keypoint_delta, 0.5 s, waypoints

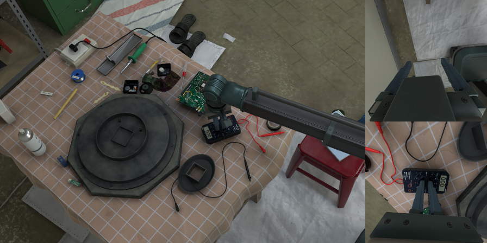R -49 1344 737, 0 100 -1, -96 0 -27, 9. L -25 1344 28, 0 100 0, 64 0 77, 80. Camera 1384, -12 86 49, 99 13 0

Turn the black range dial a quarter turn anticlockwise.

R500500500515500504487500496 L500500500500500500500500500
